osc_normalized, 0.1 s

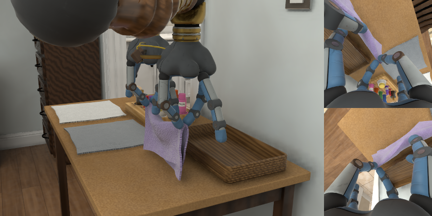R 529 -290 159, -1 0 -100, 98 18 -1, 1, tips 0 -15 176, 116 0 177, 0 6 173, -116 0 176. L 531 -81 157, -1 0 -100, -98 -18 1, 2, tips 0 13 175, 116 0 177, 0 -9 174, -116 0 177. Base. Camera 162 -975 408, 40 88 -27, 91 -41 0

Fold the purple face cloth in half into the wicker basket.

[0.017, 0.008, 0.000, 0.000, 0.000, 0.000, 0.99, 0.000, 0.000, 0.000, 0.000, 0.000, 0.000, 0.000, 0.000, 0.000, 0.000, 0.000, 0.000, 0.015, 0.005, 0.000, 0.000, 0.000, 0.000, 1.00, 0.000, 0.000, 0.000, 0.000, 0.000, 0.000, 0.000, 0.000, 0.000, 0.000, 0.000, 0.000, 0.000, 0.000, 0.000]
